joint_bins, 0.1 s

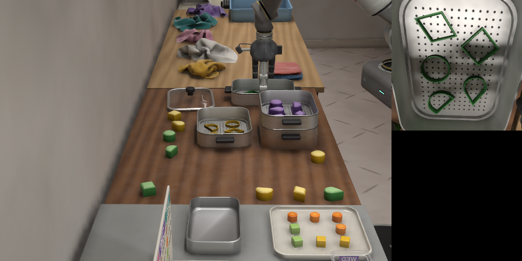R joints 18 42 -41 109 25 51 11, 392 -401 53, 0 0 -100, -26 -97 0, 152, tips 0 -103 169, 30 103 170, 0 101 171, -30 101 171. Torso joints 716. Base. Camera 972 1703 788, -14 -91 -39, -99 16 -2

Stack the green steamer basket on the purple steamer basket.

128 128 128 128 128 128 128 255 128 127 127 128 128 128 128 128 128 128 128 128 128 128 128 128
